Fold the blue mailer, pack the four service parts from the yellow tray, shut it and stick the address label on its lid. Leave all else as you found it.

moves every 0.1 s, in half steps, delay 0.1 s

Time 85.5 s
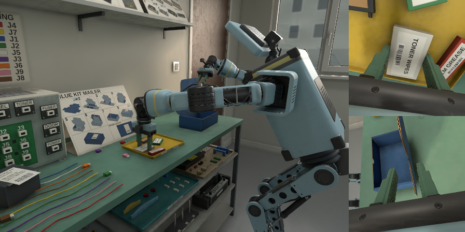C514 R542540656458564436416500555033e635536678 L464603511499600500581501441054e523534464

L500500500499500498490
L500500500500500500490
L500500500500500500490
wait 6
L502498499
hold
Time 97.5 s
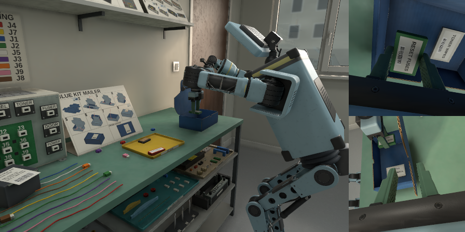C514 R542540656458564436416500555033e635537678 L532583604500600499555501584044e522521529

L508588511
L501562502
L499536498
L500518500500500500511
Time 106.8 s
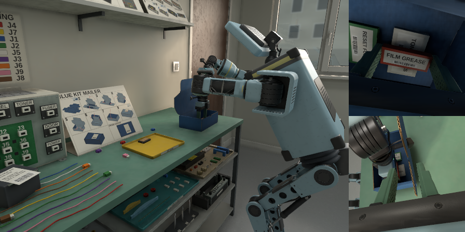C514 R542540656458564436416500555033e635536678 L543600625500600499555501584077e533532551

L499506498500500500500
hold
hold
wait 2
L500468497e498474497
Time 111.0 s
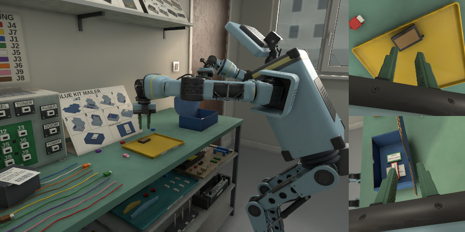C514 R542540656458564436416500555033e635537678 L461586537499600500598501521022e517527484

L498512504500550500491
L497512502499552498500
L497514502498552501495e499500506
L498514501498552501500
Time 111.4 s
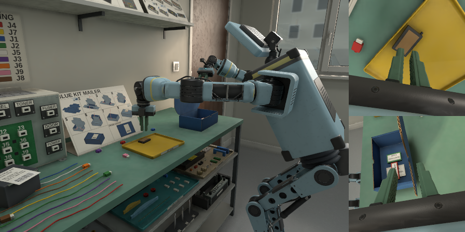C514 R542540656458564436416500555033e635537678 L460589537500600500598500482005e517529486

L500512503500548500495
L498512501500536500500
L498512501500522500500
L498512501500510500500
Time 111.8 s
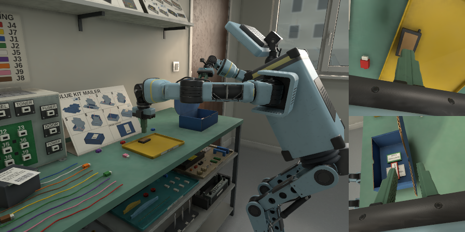C514 R542540656458564436416500555033e635537678 L460592538500600500588500452000e516530486

L500512503
L500514503
L498514501
L498512501
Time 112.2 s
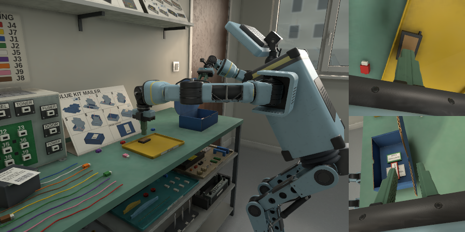C514 R542540656458564436416500555033e635537678 L460595538500600500587500450000e516532487

L498512501
L498512501
L500512500
L500510500
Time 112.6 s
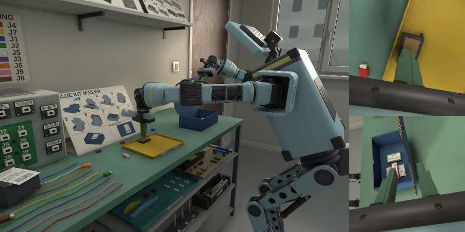C514 R542540656458564436416500555033e635537678 L460597538499600500587500450000e516533488

L500510500
L500516500
L502520499
L505512494
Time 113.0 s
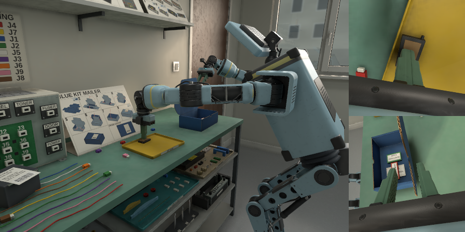C514 R542540656458564436416500555033e635537678 L460601538500600500587500450000e516534488

L512508486
L521508478e504494471
L528508470e507492461
L526508472
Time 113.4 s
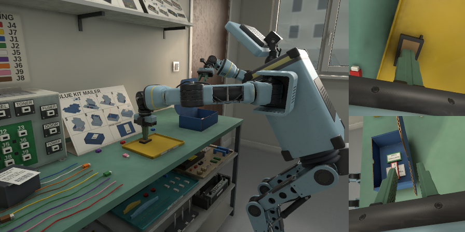C514 R542540656458564436416500555033e635537678 L462601536499600500587501450000e517534484

L518508477
L510508486
L504506492
L503494493
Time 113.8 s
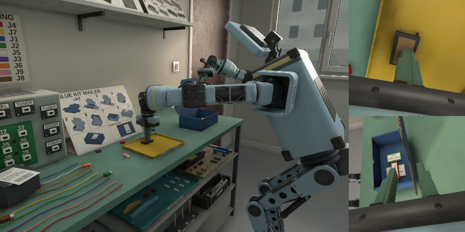C514 R542540656458564436416500555033e635537678 L465601533499600501587501450000e518533478

L503482493
L500482500
L498488501500500500535
L493474500
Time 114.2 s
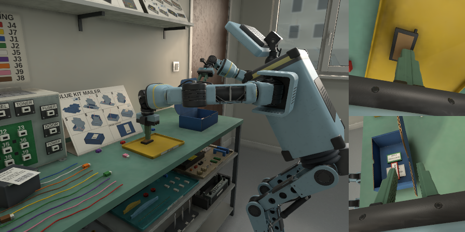C514 R542540656458564436416500555033e635537678 L466598532499600500587500450000e518532477

L488454496500500500540
L488452496500500500537
L490462500
L496480501
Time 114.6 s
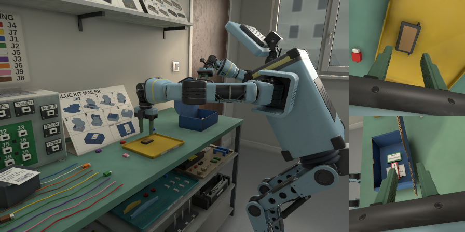C514 R542540656458564436416500555033e635537678 L463589532499600500587501450054e518530478

hold
L499500498
hold
L501502502
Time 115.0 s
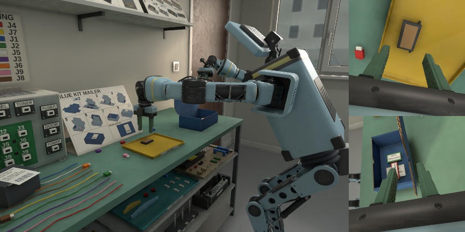C514 R542540656458564436416500555033e635537678 L463588531499600500587501450056e518529478

L505514507500502500500
L509528509500504500500
L509542509499506498500e499510506
L506550505e499514506
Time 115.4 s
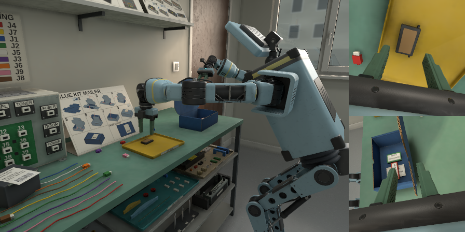C514 R542540656458564436416500555033e635537678 L464592533500600500586500448056e518530479

L503546505500502500500e497514507
L501538502
L500526500
L500516500
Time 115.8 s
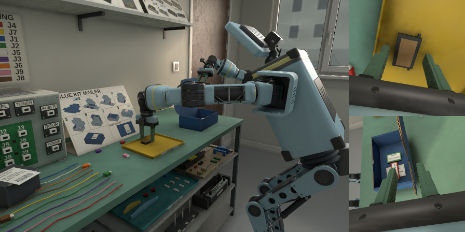C514 R542540656458564436416500555033e635537678 L465601534500600499585500447056e518533480

L500506500
L500502500
hold
L500500500500500500460
L500500500500500500460
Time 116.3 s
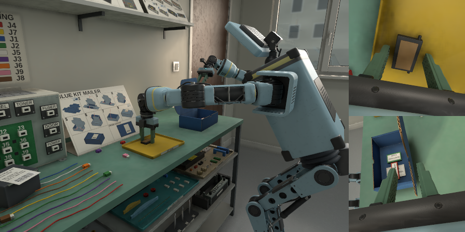C514 R542540656458564436416500555033e635537678 L465603534500600500585500447056e518534480

L500500500500500500460
L500500500500500500462
hold
hold
L500486500
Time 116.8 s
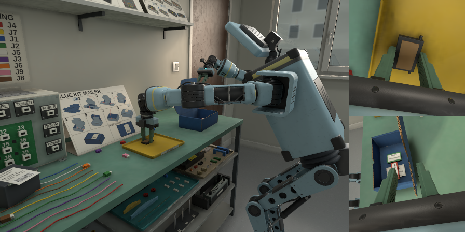C514 R542540656458564436416500555033e635537678 L465603534500600500585500447037e518534480

L504468502
L510442508
L518422515500496500500
L533422526500478500500
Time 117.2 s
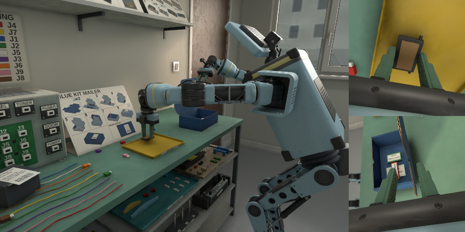C514 R542540656458564436416500555033e635537678 L466595534499600500585500447037e518531479

L548432537500456500500e503466498
L559448546502442499500e499468506
L567464553500436497500
L571480555500434497500
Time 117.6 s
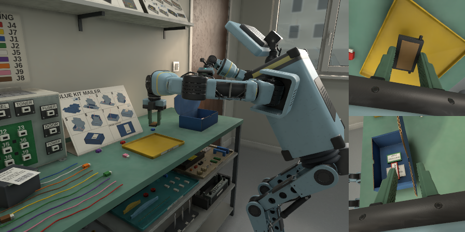C514 R542540656458564436416500555033e635537678 L477580543499600500598501480037e518524479

L570486558502436499500
L572490557502434499500
L573490559500434500500e496486532
L571492560500434500500e495482542
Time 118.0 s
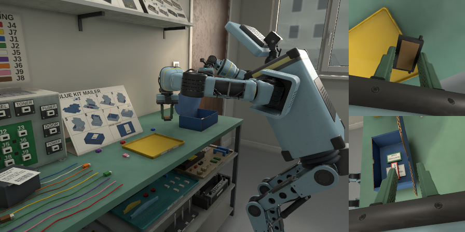C514 R542540656458564436416500555033e635537678 L491577555499600500597501523037e518522483

L569494564502434499500e496484547
L568494565503434498500e497486548
L564494567502436499500e499486557
L562496571502452499500e500488563
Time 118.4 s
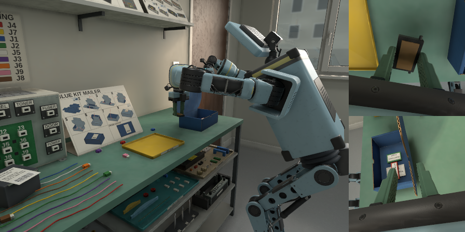C514 R542540656458564436416500555033e635537678 L506575568499600500574501567037e517519493

L559498573502472499500e503490571
L556498576500486500500
L554502577500496500500
L551512576
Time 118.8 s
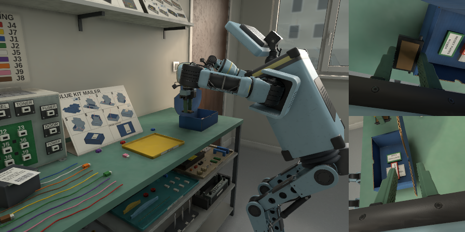C514 R542540656458564436416500555033e635536678 L521575587499600499554501584037e518517513

L549522573e516506572
L543540565e517516569
L536560555e516526557
L525578539
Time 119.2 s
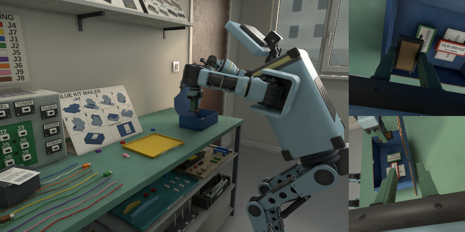C514 R542540656458564436416500555033e635536678 L530580601499600499555501584037e521518526

L514580524
L507570510
L501548502
L500528500
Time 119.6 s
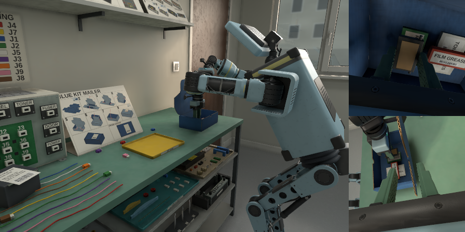C514 R542540656458564436416500555033e635536678 L534596607500600499555501584037e523527533

L500516500500500500511
L500506500
hold
hold
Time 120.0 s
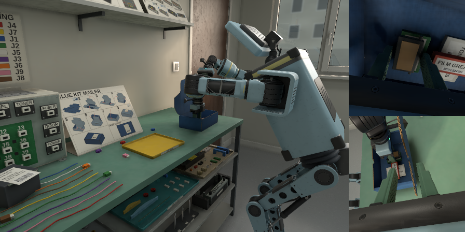C514 R542540656458564436416500555033e635536678 L534601607500600499555501584048e523530533

hold
hold
L502480499
L502456496e498474494
L500438493e498458487
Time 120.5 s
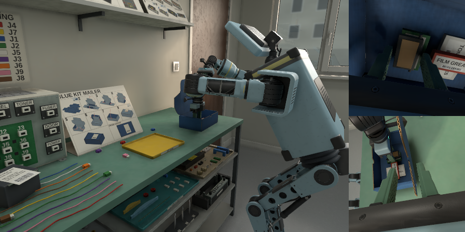C514 R542540656458564436416500555033e635537678 L534596607499600500555501584048e522527533

L496430488
L489426478500502500500
L483434465504508502496
L470444457512526511500
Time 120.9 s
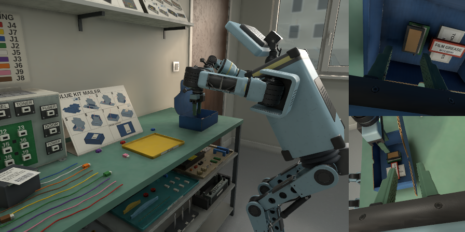C514 R542540656458564436416500555033e635536678 L532582603499600500556500583048e522520529

L462454453520546518493
L459468448524554520500e481490393
L455478446525556522493e486500383
L454484445525556522500e493512383
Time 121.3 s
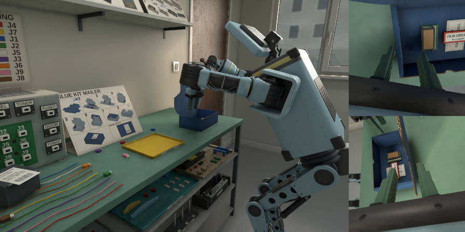C514 R542540656458564436416500555033e635537678 L524573592489598519581498559031e518516510

L451484444525554522493
L450480447525554522500
L449476452525556522493
L446466462525556522500
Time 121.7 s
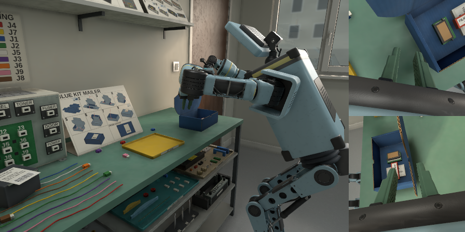C514 R542540656458564436416500555033e635537678 L514569580486589543598505521017e518521483

L446456475525556522493
L447448494526556523500
L448446512526556523500e504508488
L447458530525556522500e493508517
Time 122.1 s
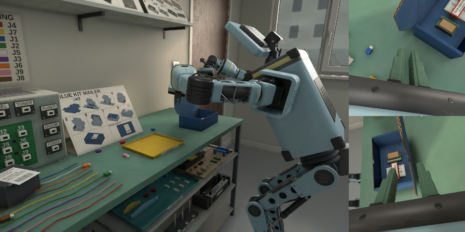C514 R542540656458564436416500555033e635537678 L502559576495577564596522481009e522526468

L448472541525554522500
L460492540520544518500
L473502531515532514503
L488502518509516509503
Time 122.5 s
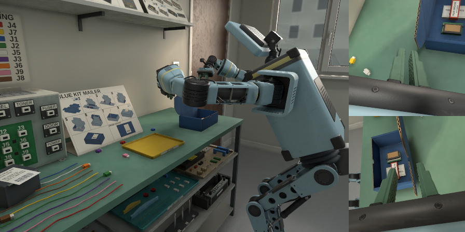C514 R542540656458564436417500555033e635536678 L492554584511566574579539453010e519529474

L496500505504504502496
L500500500
L502502499500500500500
hold
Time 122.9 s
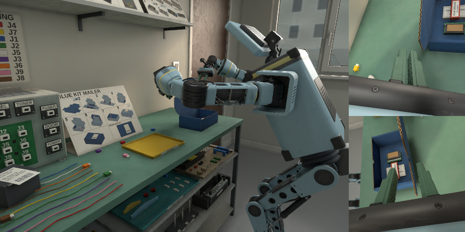C514 R542540656458564436416500555033e635536678 L491554585513564576576543451005e518531477

L500500500
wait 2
R493508490
R486520480
R478532469
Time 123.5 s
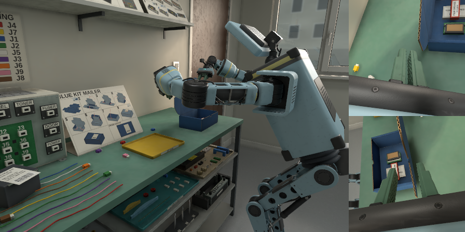C514 R541541655458564436416500555033e635537678 L491554585513564576576543451005e518531477

R474538462500498500500
R473540458
R473538458
R477530467e484508492
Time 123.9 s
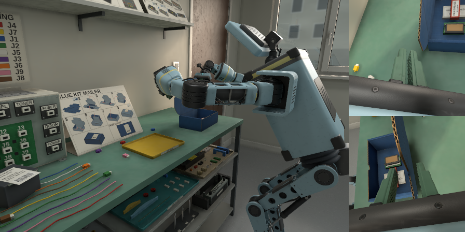C514 R535551645458564436416500554033e630542675 L491554585513564576576542451005e518531477

R484524477 L500502503
R492512489500500500500 L505516518
R498504497500500500467 L510532535
L509538540
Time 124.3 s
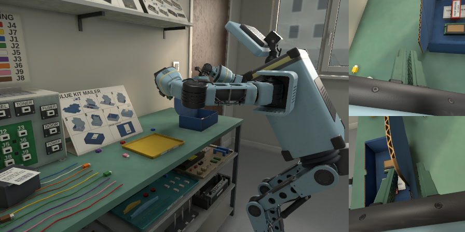C514 R533554642459564436416500554033e629543674 L492557588514564576576542450005e518531478

L512534538500498500500e494504526
L520522518497498495500
L529504499493500490506
L531498495487500482500
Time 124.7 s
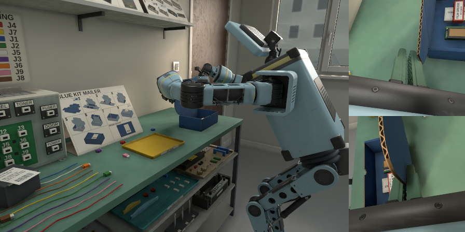C514 R533554642459564436416500554003e629543674 L496562594515565574577539450005e517533483

L533498501484500477520
L536500509482500471500
L539502517481500469521
R498500497500502500500 L544504528482500471500
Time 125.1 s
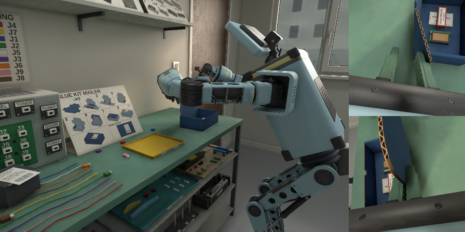C514 R533554642459564435415500553003e629543674 L502562594527570566583518447034e516531486

L546506534483500473514e495492552
L540502540490500482500e498490543
L535500544
L533500543
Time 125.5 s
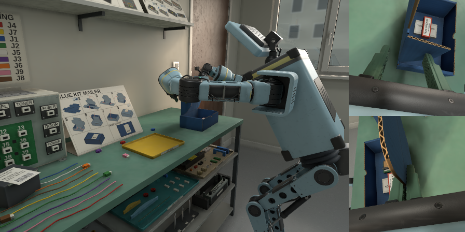C514 R533554642459564435415500553003e629543674 L511563602538571559584500446056e515530496

L529500538500500500487
R499500498 L513498525
L496498515502500499478
L487500509
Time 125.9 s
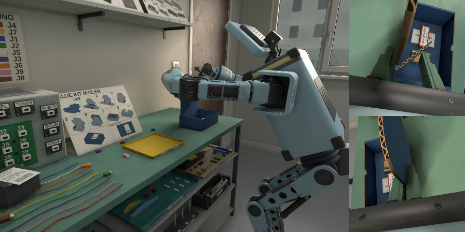C514 R533554642459564436416500554003e629543674 L515563609538571559584500446036e515530503

L487502506
L491500504
hold
L498500501
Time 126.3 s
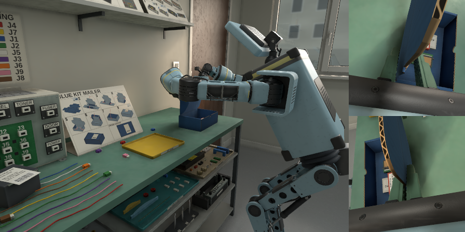C514 R533554642458564436416500555003e629543674 L513563610539571559584500445026e515530505

L500500500501498502484
hold
hold
hold
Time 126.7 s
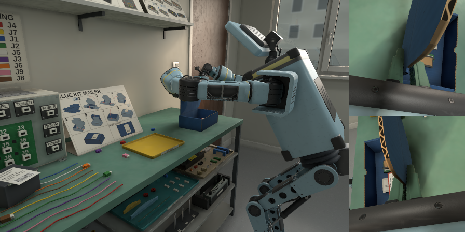C514 R533554642459564435416500554003e629543674 L513563610538571560584500446010e515530504

hold
L500500500498500501495
L500500500498500501495
L498500501500500500500
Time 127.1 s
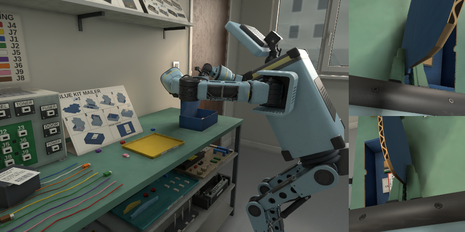C514 R533554642459564435415500553003e629543674 L513563610538571559584500446008e515530505

hold
hold
hold
R500500500500500500523
hold
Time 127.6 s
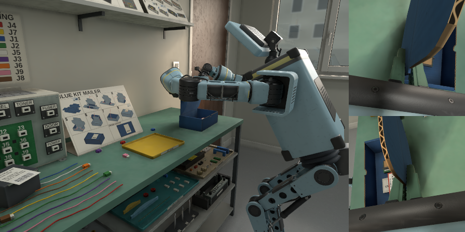C514 R533554642459564435416500554003e629543674 L513563610539571559584500445007e516530505

hold
hold
R513506515502500499515
R536514541505500497500
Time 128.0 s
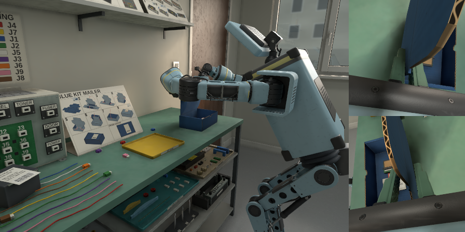C514 R533554642459564435415500553033e629543674 L513563610538571559584500446007e516530505

R551524559508500494500
R553532565510500493500
R550530550508500494500
R544520525
